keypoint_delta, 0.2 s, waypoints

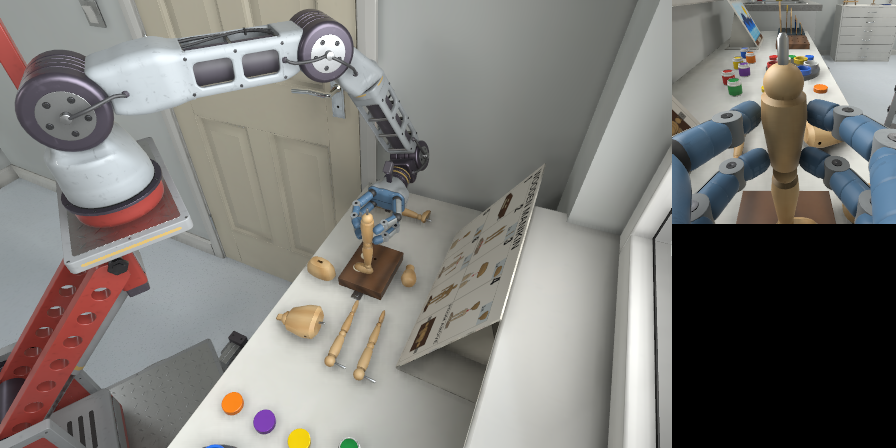R 31 620 652, -46 16 -87, -89 -2 46, 27, tips 19 -21 147, 18 22 147, -18 18 147, -18 -18 146. Base. Camera 774, -4 67 74, 100 7 0

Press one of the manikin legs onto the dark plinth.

R500495500504500498496500502t500497500i500502500m500502500r500497500 B500500500
